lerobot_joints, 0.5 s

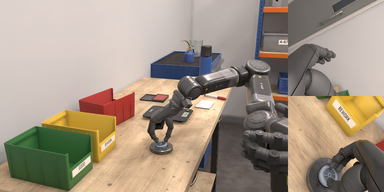R joints 72 134 -59 133 -90 53 -144, 273 -505 46, 0 0 -100, 91 -42 0, 19, tips 15 30 124, 24 63 125, 6 63 125, -10 40 66, -22 39 60. L joints 85 32 -12 144 54 -97 146, 386 102 353, 40 -91 13, -91 -38 17, 96, tips 15 12 123, 21 -106 124, 4 -106 125, -13 -107 122, -28 -104 102. Torso joints 182. Camera 756 451 545, -38 -88 -29, -92 40 -1
{"right_j1.pos": 72.3, "right_j2.pos": 134.1, "right_j3.pos": -59.0, "right_j4.pos": 133.0, "right_j5.pos": -90.1, "right_j6.pos": 53.4, "right_j7.pos": -144.3, "right_grip.pos": 19, "right_thumb_x.pos": 15.0, "right_thumb_y.pos": 29.8, "right_thumb_z.pos": 124.2, "right_index_x.pos": 24.0, "right_index_y.pos": 63.3, "right_index_z.pos": 125.5, "right_middle_x.pos": 6.1, "right_middle_y.pos": 63.4, "right_middle_z.pos": 125.2, "right_ring_x.pos": -10.2, "right_ring_y.pos": 40.3, "right_ring_z.pos": 65.8, "right_little_x.pos": -21.7, "right_little_y.pos": 39.4, "right_little_z.pos": 59.6, "left_j1.pos": 84.7, "left_j2.pos": 32.3, "left_j3.pos": -11.6, "left_j4.pos": 143.7, "left_j5.pos": 54.2, "left_j6.pos": -97.1, "left_j7.pos": 146.0, "left_grip.pos": 100, "left_thumb_x.pos": 15.0, "left_thumb_y.pos": 11.9, "left_thumb_z.pos": 123.1, "left_index_x.pos": 21.1, "left_index_y.pos": -105.6, "left_index_z.pos": 124.2, "left_middle_x.pos": 4.0, "left_middle_y.pos": -106.2, "left_middle_z.pos": 125.3, "left_ring_x.pos": -12.6, "left_ring_y.pos": -106.9, "left_ring_z.pos": 121.5, "left_little_x.pos": -28.2, "left_little_y.pos": -104.4, "left_little_z.pos": 102.2, "t1.pos": 181.7}

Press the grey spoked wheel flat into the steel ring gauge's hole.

{"right_j1.pos": 72.3, "right_j2.pos": 133.9, "right_j3.pos": -61.0, "right_j4.pos": 133.5, "right_j5.pos": -92.1, "right_j6.pos": 52.0, "right_j7.pos": -143.4, "right_grip.pos": 20, "right_thumb_x.pos": 15.1, "right_thumb_y.pos": 29.3, "right_thumb_z.pos": 124.8, "right_index_x.pos": 24.1, "right_index_y.pos": 63.3, "right_index_z.pos": 125.8, "right_middle_x.pos": 6.0, "right_middle_y.pos": 63.5, "right_middle_z.pos": 125.3, "right_ring_x.pos": -10.4, "right_ring_y.pos": 40.2, "right_ring_z.pos": 65.0, "right_little_x.pos": -21.4, "right_little_y.pos": 39.4, "right_little_z.pos": 59.7, "left_j1.pos": 84.7, "left_j2.pos": 32.3, "left_j3.pos": -11.7, "left_j4.pos": 143.6, "left_j5.pos": 54.2, "left_j6.pos": -97.1, "left_j7.pos": 146.0, "left_grip.pos": 100, "left_thumb_x.pos": 15.0, "left_thumb_y.pos": 11.9, "left_thumb_z.pos": 123.1, "left_index_x.pos": 21.1, "left_index_y.pos": -105.6, "left_index_z.pos": 124.2, "left_middle_x.pos": 4.0, "left_middle_y.pos": -106.2, "left_middle_z.pos": 125.3, "left_ring_x.pos": -12.6, "left_ring_y.pos": -106.9, "left_ring_z.pos": 121.5, "left_little_x.pos": -28.2, "left_little_y.pos": -104.3, "left_little_z.pos": 102.2, "t1.pos": 181.7}
